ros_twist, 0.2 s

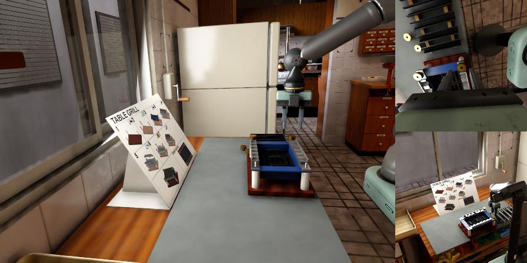R 398 -54 154, 0 0 -100, -99 14 0, 40. Base. Camera 568 865 410, 17 -94 -29, -98 -17 -5

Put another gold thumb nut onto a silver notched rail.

twist: {linear: {x: 0.042, y: -0.029, z: 0.055}, angular: {x: 0.00, y: -0.01, z: 0.41}}
gripper: {position: 0.040}
cmd_vel: {linear: {x: 0.000, y: 0.000}, angular: {z: 0.00}}
